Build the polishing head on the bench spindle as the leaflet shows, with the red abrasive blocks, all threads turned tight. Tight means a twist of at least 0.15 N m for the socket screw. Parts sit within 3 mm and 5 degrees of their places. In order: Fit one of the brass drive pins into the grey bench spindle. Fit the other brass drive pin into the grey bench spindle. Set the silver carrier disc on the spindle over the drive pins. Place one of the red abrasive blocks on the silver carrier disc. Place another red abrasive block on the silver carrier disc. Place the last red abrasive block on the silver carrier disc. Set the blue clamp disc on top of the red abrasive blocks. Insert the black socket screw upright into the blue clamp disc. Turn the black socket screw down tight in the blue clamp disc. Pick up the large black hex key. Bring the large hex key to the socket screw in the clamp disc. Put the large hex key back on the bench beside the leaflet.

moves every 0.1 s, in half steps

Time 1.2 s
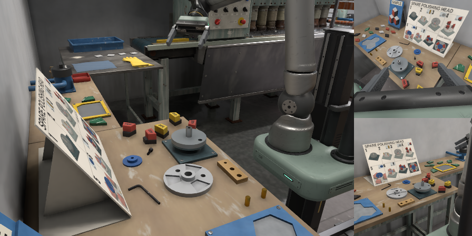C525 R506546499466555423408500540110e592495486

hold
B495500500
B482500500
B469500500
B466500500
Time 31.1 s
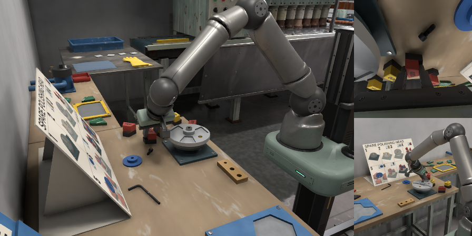C525 R477613462476582552409500458025e555516473

R504454499
R516430497e535472512
R531420493
R556426490
R574442484500502500500
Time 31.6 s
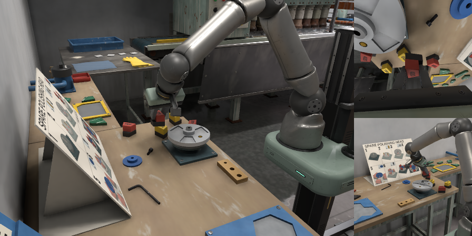C525 R487594460476582552409500458025e566508475

R589462482
R596480481
R600488479
R597492479
R584504483
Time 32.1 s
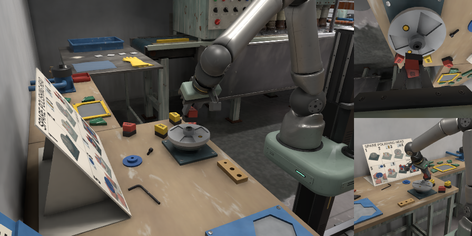C525 R513590455476582552409500459025e587498474

R566518486
R539530492
R514532495
R501522499
R500506500
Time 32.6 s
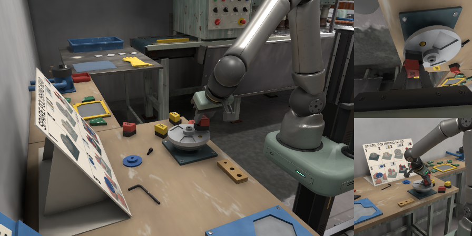C525 R520596453477582552409500459025e590498473

hold
hold
R497504500
R497510500
R500516500
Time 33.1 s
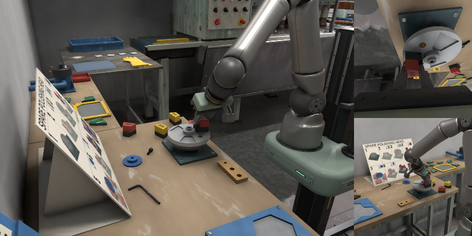C525 R519597453477582552409500459025e589498473

R500516500
R500510500
hold
hold
R500500500500500500517
hold
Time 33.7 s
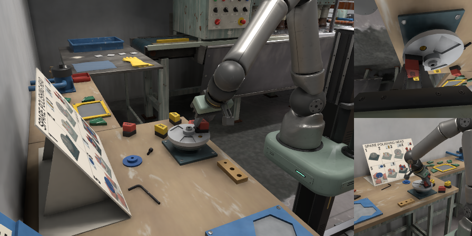C525 R519599453477582552409500459034e588498472

hold
hold
R501488501
R500464503497502500500
R500456508487504498500
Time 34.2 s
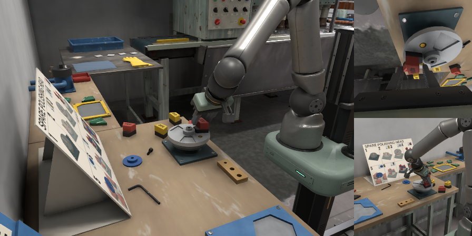C525 R520596454477582552409500459042e590497473

R498464515476508497500
R496480520469512496500
R495498521466512496500
R495510521466512496500
R498512521466512496500
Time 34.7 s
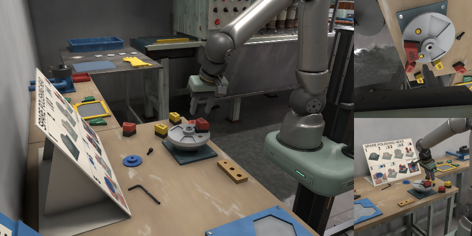C525 R519592459484594529405493470042e600495477

R498512521466512496500
R496510522465512497500
R495510521463512495500
R496510520465512494500
R496510520466514496500
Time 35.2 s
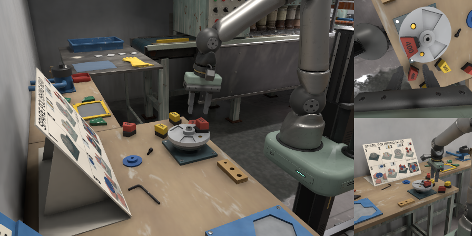C525 R518594464490599501402490482042e603495480

R496510520466514496500
R495510521466512496500
R495510521466512496500
R496508520466512496500
R495506521465512494500
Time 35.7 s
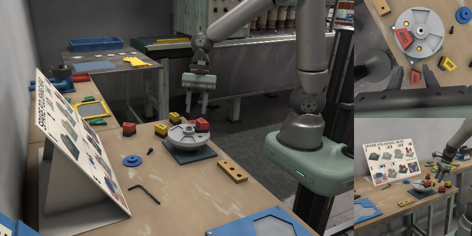C525 R516597470492594467400491499042e599495484

R495506521465512494500
R493506522465512497500e471508537
R493510519466512496500
R495516521469512496500
R495524515475510496500
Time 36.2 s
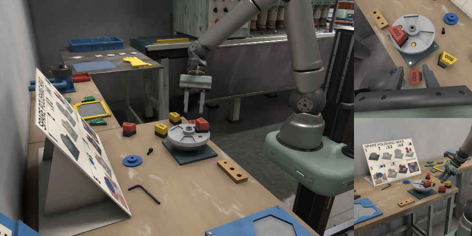C525 R515600476491579440401498513042e590498493

R498532510482506498500
R498530504
hold
R500502500500500500500
hold
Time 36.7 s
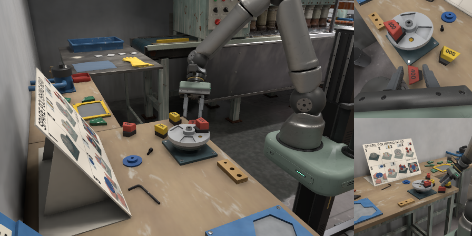C525 R514605477490574434401500515042e585500498

hold
R501518499
R501536499
R500538500
R500530500
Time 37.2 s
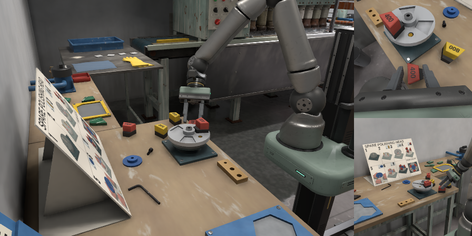C525 R514611477490574434401500515042e581502500

R500518500
hold
hold
hold
R500500500500500500460
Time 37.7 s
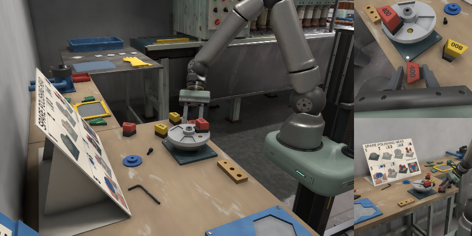C525 R514613477490574434401500515042e580503501

R500500500500500500460
R500500500500500500475
hold
R500486500
R500460500
